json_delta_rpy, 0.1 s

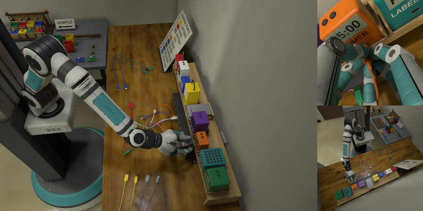R 697 -303 99, 87 1 -49, -49 0 -87, 8, tips 0 -17 144, 11 -4 147, 5 7 146, -7 8 145, -13 -5 147. Base. Camera 509 -710 906, 9 62 -78, 99 -13 1

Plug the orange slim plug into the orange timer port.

{"arm": {"position": {"x": 1.1, "y": -0.1, "z": 0.8}, "grip": 0.00}}
